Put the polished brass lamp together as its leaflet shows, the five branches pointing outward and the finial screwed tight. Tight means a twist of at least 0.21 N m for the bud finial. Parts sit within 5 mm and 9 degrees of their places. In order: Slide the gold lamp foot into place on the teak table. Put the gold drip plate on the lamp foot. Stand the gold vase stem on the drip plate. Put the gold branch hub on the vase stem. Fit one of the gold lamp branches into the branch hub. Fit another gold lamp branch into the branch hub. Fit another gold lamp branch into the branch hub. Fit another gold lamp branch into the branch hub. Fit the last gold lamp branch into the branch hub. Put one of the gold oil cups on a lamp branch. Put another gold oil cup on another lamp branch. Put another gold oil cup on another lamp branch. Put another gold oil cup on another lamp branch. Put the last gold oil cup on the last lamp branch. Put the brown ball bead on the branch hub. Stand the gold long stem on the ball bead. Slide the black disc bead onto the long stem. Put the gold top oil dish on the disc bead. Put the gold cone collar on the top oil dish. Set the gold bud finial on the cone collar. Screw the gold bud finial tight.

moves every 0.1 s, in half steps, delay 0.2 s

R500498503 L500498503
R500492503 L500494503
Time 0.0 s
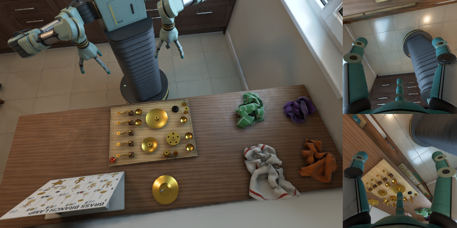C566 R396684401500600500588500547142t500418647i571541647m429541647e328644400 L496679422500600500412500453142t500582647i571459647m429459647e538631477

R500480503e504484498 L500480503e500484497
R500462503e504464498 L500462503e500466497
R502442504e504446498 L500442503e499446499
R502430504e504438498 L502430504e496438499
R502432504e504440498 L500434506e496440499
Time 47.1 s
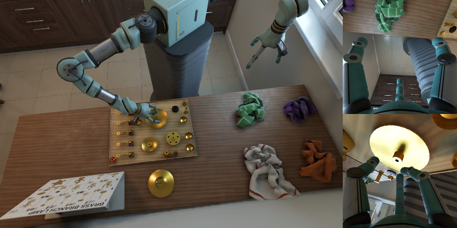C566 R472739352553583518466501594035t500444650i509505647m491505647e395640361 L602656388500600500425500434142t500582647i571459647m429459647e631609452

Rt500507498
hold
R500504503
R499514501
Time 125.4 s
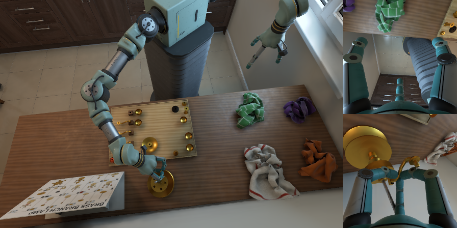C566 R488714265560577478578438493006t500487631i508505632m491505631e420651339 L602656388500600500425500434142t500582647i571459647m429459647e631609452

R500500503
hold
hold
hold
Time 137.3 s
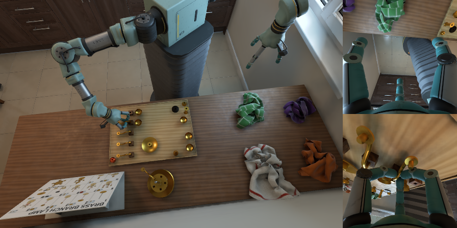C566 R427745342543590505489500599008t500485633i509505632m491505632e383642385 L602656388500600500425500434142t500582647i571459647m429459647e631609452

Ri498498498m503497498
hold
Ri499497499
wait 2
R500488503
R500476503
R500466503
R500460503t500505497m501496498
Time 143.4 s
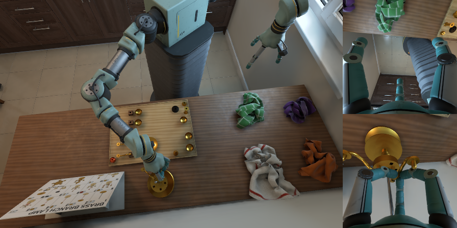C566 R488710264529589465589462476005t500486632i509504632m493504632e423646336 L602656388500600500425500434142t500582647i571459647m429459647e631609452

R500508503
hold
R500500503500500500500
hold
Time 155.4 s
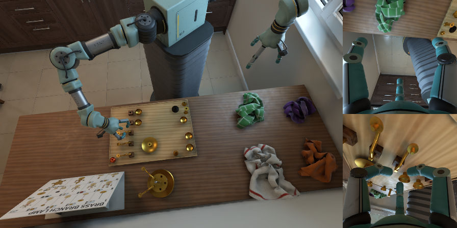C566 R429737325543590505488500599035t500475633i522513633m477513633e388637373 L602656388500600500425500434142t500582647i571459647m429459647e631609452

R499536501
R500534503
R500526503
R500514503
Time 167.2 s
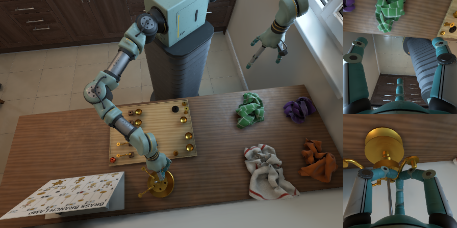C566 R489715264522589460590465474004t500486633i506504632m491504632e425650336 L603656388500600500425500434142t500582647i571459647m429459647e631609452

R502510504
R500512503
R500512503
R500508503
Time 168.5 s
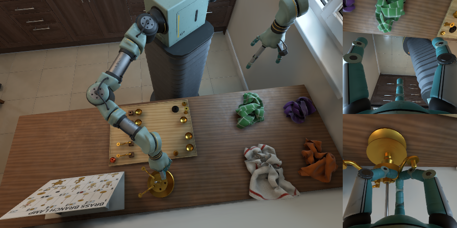C566 R488719265520589460594471483004t500486633i506504632m492504632e425650336 L603656388500600500425500434142t500582647i571459647m429459647e631609452

R475498504499452504500
R473498503499452504500
R475498501499452504500
R475498501499452507500
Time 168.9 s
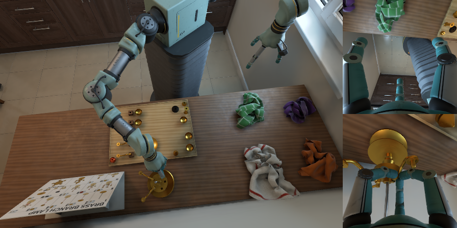C566 R485719266527590466596474507004t500486633i506504632m492504632e422649337 L602656388500600500425500434142t500582647i571459647m429459647e631609452

R474498498499452507500
R474498498497452506500
R477498495499452504500
R477498495499452504500
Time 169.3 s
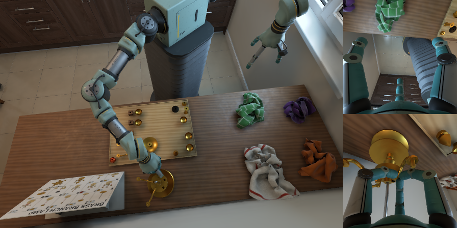C566 R481719266532591473592477533004t500486633i506504632m492504632e422649338 L602656388500600500425500434142t500582647i571459647m429459647e631609452

R478498494497452506500
R478498491496452504500
R480498490496452504500
R481498488496452504500
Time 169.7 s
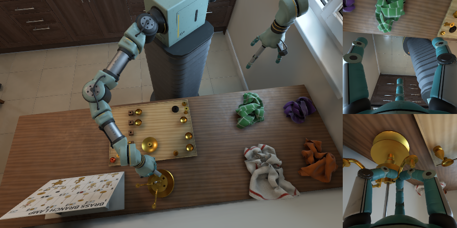C566 R477719265536592482580480556004t500486633i506504632m492504632e424649336 L602656388500600500425500434142t500582647i571459647m429459647e631609452

R482498487496452504500
R485498487494454503500
R487498488494460503500
R490498491496468502500
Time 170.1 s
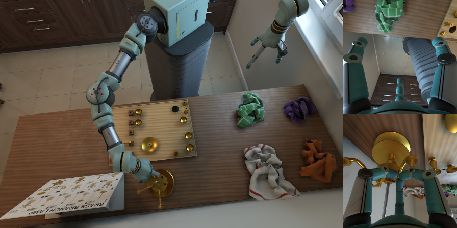C566 R474719262537592490563483576004t500486633i506504632m492504632e429651334 L602656388500600500425500434142t500582647i571459647m429459647e631609452

R494498495497480503500
hold
R500498503499496501500
hold
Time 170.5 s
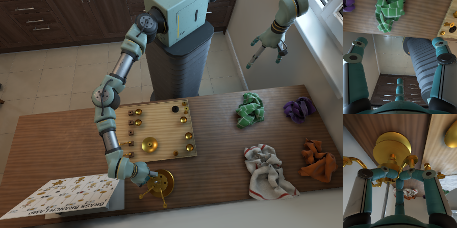C566 R472719261538592494549485586004t500486633i506504632m492504632e433651332 L602656388500600500425500434142t500582647i571459647m429459647e631609452

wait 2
Rt500502498i499498498m501498499
Rt500501500i499500500m501500500
Rt500499500i501501500m499501500
Rt500497500i503501500m497501500
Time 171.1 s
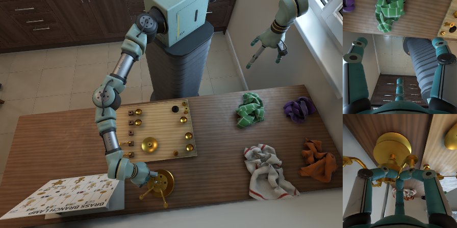C566 R472719261538592494549485586005t500485633i506504632m492504632e433651332 L602656388500600500425500434142t500582647i571459647m429459647e631609452

Rt500496499i504502500m496502500
Rt500492499i511506500m491505500
Rt500490500i517509501m488507501
Rt500494500i512506501
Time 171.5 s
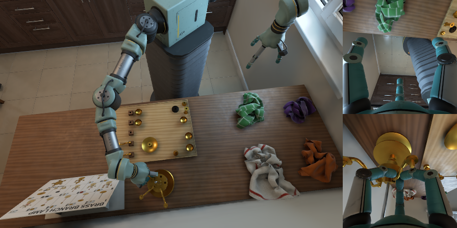C566 R472719261538592494549485586012t500482633i509506632m489506632e433651332 L602656388500600500425500434142t500582647i571459647m429459647e631609452

hold
hold
hold
hold
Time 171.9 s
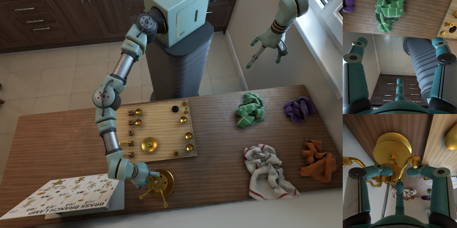C566 R472719261538592494549485586035t500474632i522513633m478513633e433651332 L602656388500600500425500434142t500582647i571459647m429459647e631609452

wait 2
R502490504
R502480504
R497466506
R495456509
R487448518499498499500
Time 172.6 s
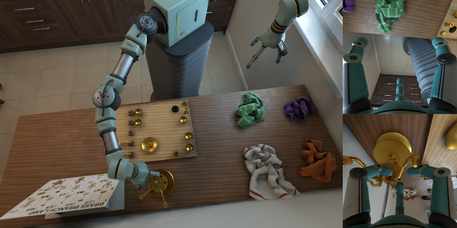C566 R472718261538593494549485586035t500474632i522513633m478513633e433650332 L602656388500600500425500434142t500582647i571459647m429459647e631609452

R473442530499494499500
R457444550497486500500
R437456572496478499500
R422472592494470497500
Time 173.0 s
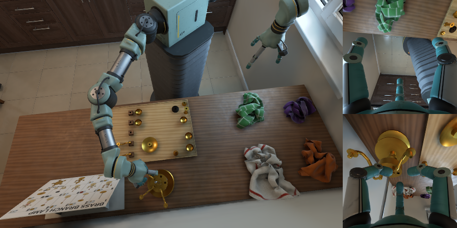C566 R470710263538592494547486587035t500474632i522513633m478513633e425646335 L603656388500600500425500434142t500582647i571459647m429459647e631609452

R413484605493466496500
R410496608491462498500
R412508609490460496500
R412526606490460496500
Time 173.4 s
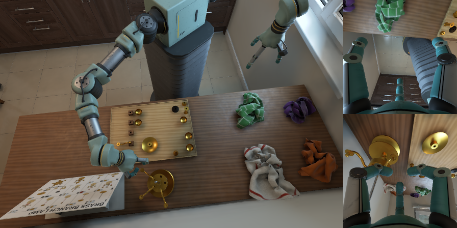C566 R458706277540592497533489594035t500474632i522513633m478513633e408640346 L602656388500600500425500434142t500582647i571459647m429459647e631609452

R416542602491460495500e441470565
R420556597491462495500e456480552
R425570591491464495500e467488543
R433580580491468495500e479498527
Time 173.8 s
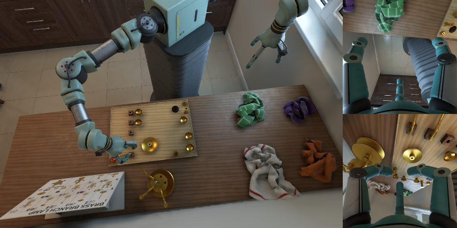C566 R443711293541591501511494599035t500474632i522513633m478513633e398634358 L602656388500600500425500434142t500582647i571459647m429459647e631609452

R445588566493474496500
R461588549494480497500
R475582531496486499500
R485568519
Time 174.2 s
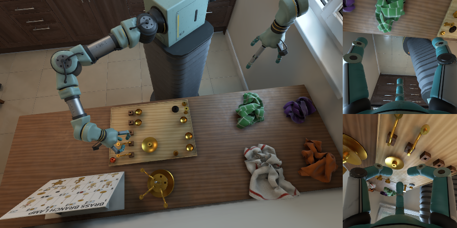C566 R433724306544590504493499600035t500474632i522513633m478513633e395634362 L602656388500600500425500434142t500582647i571459647m429459647e631609452

R492550512
R496532507
hold
hold
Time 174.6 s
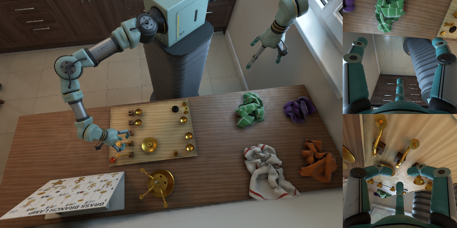C566 R431735308544590505488500599035t500474632i522513633m478513633e397637359 L602656388500600500425500434142t500582647i571459647m429459647e631609452

hold
hold
R501508501
R500518500
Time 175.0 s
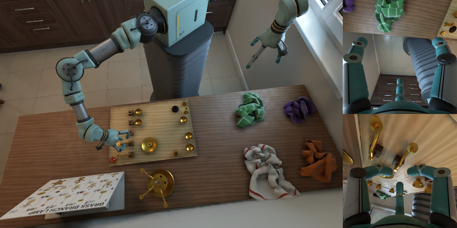C566 R430737309544590505489500599035t500474632i522513633m478513633e397637358 L602656388500600500425500434142t500582647i571459647m429459647e631609452

R500530500
R500536500
R500534503
R500528503
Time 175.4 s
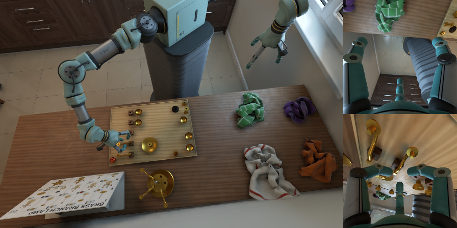C566 R430741308544590505488500599035t500474632i522513633m478513633e399639356 L602656388500600500425500434142t500582647i571459647m429459647e631609452

hold
hold
hold
hold
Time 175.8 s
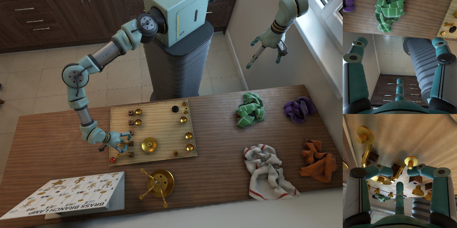C566 R430745308544590505488500599035t500474632i522513633m478513633e401641354 L602656388500600500425500434142t500582647i571459647m429459647e631609452

Rt500505500i496498500m504498500
Rt500506500
Ri496498500m504498500
Rt500503500i496497500m504497500
Rt500502500i496497500m504497500
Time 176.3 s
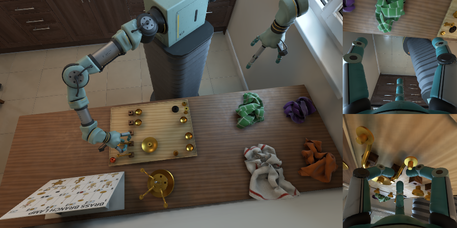C566 R430745308544590505489500599027t500480632i519511633m481511633e401641354 L602656388500600500425500434142t500582647i571459647m429459647e631609452

Rt500503500i496497500m504497500
Rt500503500i495498500m505498500
Rt500504500i495498500m505498500
Rt500504500i495498500m505498500
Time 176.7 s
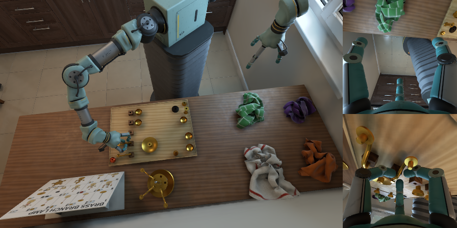C566 R430745308544590505489500599017t500483632i514508633m486508633e401641354 L602656388500600500425500434142t500582647i571459647m429459647e631609452

Rt500504500i495497500m505497500
Rt500498500i495497500m505497500
Rt500500499i499499499m501499499
Rt500503498i498498497m502498497
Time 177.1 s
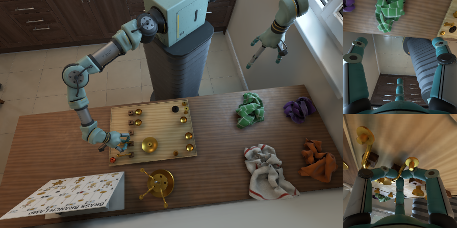C566 R430745308544590505489500599008t500485633i509506633m491506633e401641354 L602656388500600500425500434142t500582647i571459647m429459647e631609452

R500498503t500507497i497497496m503497496
Rt500506497
Rm503497498
Ri498497499
hold
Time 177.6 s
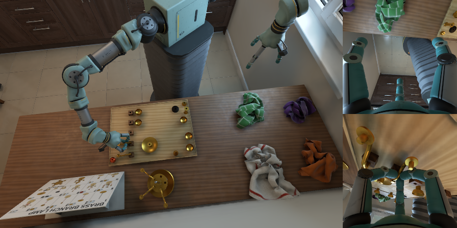C566 R430745308544590505489500599005t500486632i507505631m493505632e401641354 L602656388500600500425500434142t500582647i571459647m429459647e631609452

hold
R500486503
R500476503
R500466503
R500460503
R500454503
R501446501
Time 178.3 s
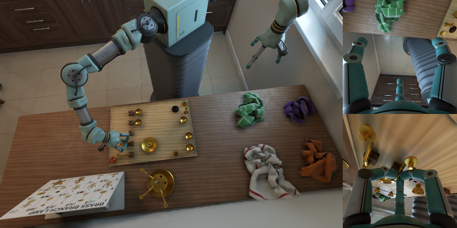C566 R430742308544590505488500599005t500486632i507505632m493505632e399639356 L602656388500600500425500434142t500582647i571459647m429459647e631609452

R501432501t500505497m501496498
R506416500501504501500
R515402492504516501500e476478532
R526396486507528504500
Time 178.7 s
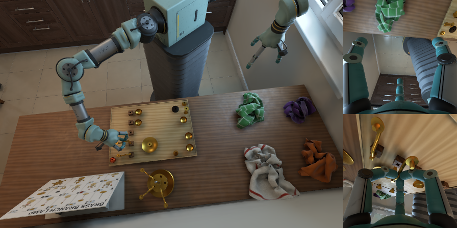C566 R430734308544590505489500599005t500486632i507505632m493505632e396635360 L602656388500600500425500434142t500582647i571459647m429459647e631609452

R536406478510540504500
R541420475512546505500
R544434472513548504500
R545442471511548502500
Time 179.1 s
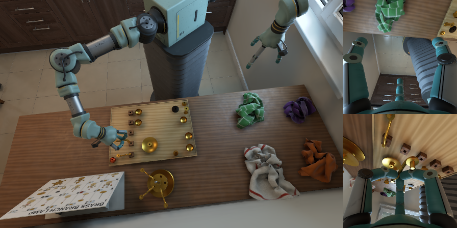C566 R435718305543590502504496600005t500486632i507505632m493504632e393631365 L602656388500600500425500434142t500582647i571459647m429459647e631609452

R547448469513548501500
R548452471513550501500i499496498
R548456471511550499500
R551460471510550501500
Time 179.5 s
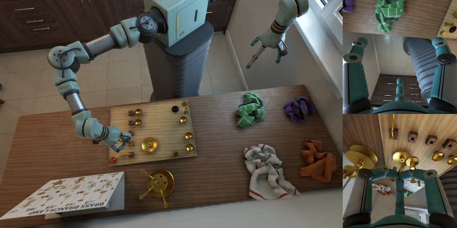C566 R442710300541591497531489595005t500486632i507505632m493504632e394630363 L602656388500600500425500434142t500582647i571459647m429459647e631609452

R552464469511550499500
R554468468511550499500
R552472466510550498500
R553476465508550497500
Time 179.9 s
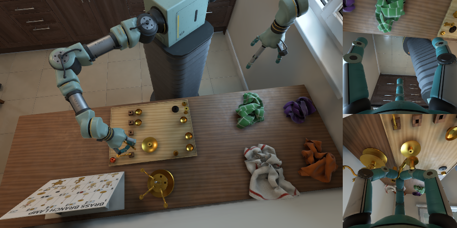C566 R450704294539592492556484581005t500486632i507504632m493504632e396631360 L602656388500600500425500434142t500582647i571459647m429459647e631609452

R556480465508550497500
R558484463510550495500
R559488465510550495500
R559490462508550494500
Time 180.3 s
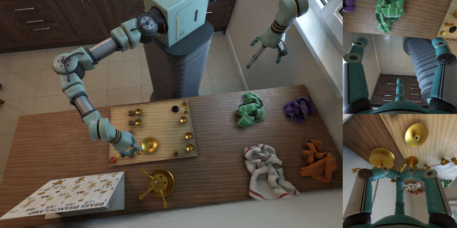C566 R459701288537592486576479562004t500486632i507504632m493504632e400634355 L602656388500600500425500434142t500582647i571459647m429459647e631609452

R559494462508550494500
R560496460508550494500
R562498462507550493500
R562496462507550493500
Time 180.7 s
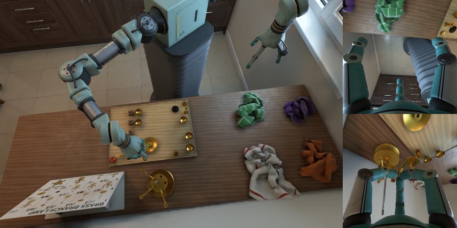C566 R468700281535592481589473538004t500486632i507504632m493504632e406638349 L602656388500600500425500434142t500582647i571459647m429459647e631609452

R562496462507550490500
R560498460507550490500
R559502462507548490500e556520459
R553510462505544491500
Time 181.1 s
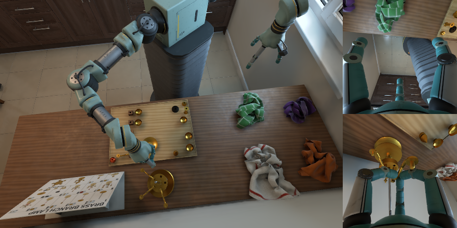C566 R478700274533591475594468511004t500486632i507504632m493504632e414642342 L602656388500600500425500434142t500582647i571459647m429459647e631609452

R541524464504534493500
R525538469503524494500
R513542477501514496500
R505536486
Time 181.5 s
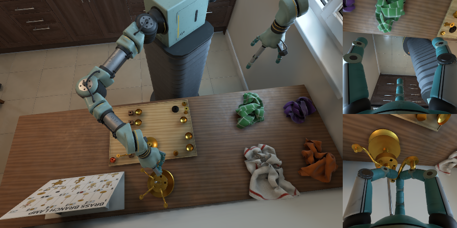C566 R486703267532590471592464488004t500486632i507504632m493504632e421646337 L603656388500600500425500434142t500582647i571459647m429459647e631609452

R500522494
hold
hold
hold
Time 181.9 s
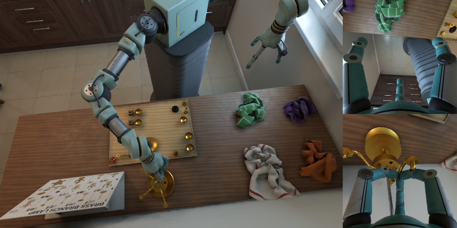C566 R487709264532590470591462483004t500486632i507504632m493504632e423648337 L602656388500600500425500434142t500582647i571459647m429459647e631609452

hold
hold
hold
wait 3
R500496503499504501500t500505496i500496498m500496499
